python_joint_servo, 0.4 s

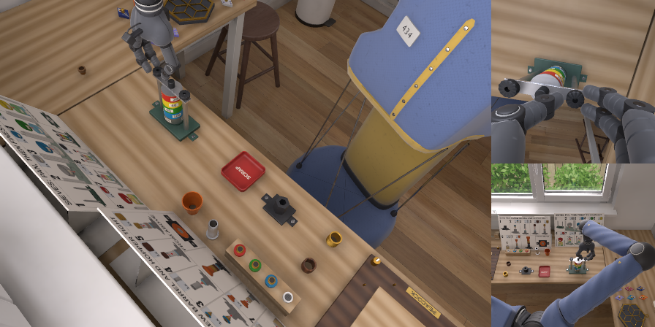R joints 135 42 -141 115 -61 22 -139, 696 -326 920, 0 0 -100, 40 -92 0, 26, tips 0 -25 177, 15 23 178, -15 23 179. Torso joints 560. Base. Camera 894 359 1621, -33 -41 -85, -87 48 11
arm.servo_j([2.360, 0.725, -2.465, 2.005, -1.065, 0.382, -2.433])
arm.gripper.move(0.026)
arm.move_thumb(0.000, -0.025, 0.177)
arm.move_index(0.015, 0.023, 0.178)
arm.move_middle(-0.015, 0.023, 0.179)
torso.move(0.560)
base.move(0.000, 0.000, 0.000)

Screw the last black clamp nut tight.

arm.servo_j([2.290, 0.778, -2.347, 2.001, -1.169, 0.348, -2.904])
arm.gripper.move(0.004)
arm.move_thumb(0.000, -0.016, 0.177)
arm.move_index(0.015, 0.017, 0.179)
arm.move_middle(-0.015, 0.022, 0.179)
